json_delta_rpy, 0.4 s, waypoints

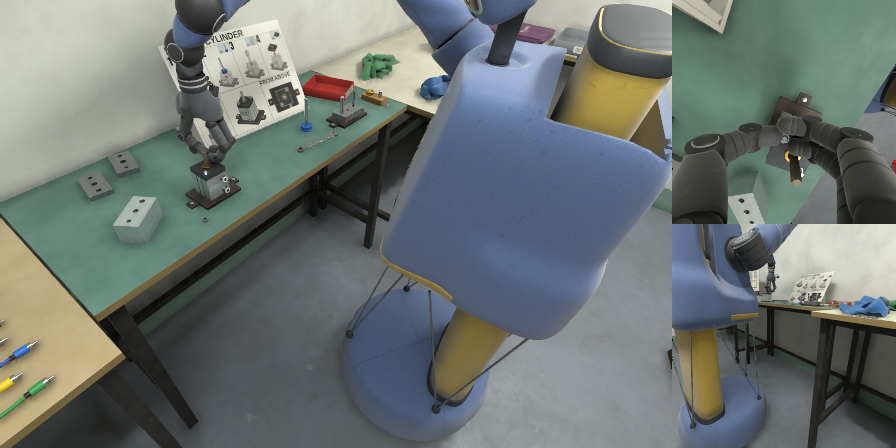R 634 213 890, 0 0 -100, -98 -19 0, 0, tips 0 -13 158, 15 2 156, -15 15 161. Base. Camera -19 752 1420, 33 -64 -69, -87 -49 4

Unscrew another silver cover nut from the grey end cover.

{"arm": {"position": {"x": 4.5, "y": 3.5, "z": -0.8}, "rotation": {"roll": -0.5, "pitch": -0.3, "yaw": 46.3}, "thumb": {"thumb_x": 0.0, "thumb_y": 11.4, "thumb_z": -7.0}, "index": {"index_x": 0.0, "index_y": -0.7, "index_z": -0.5}, "middle": {"middle_x": 0.0, "middle_y": -13.5, "middle_z": -7.0}}}
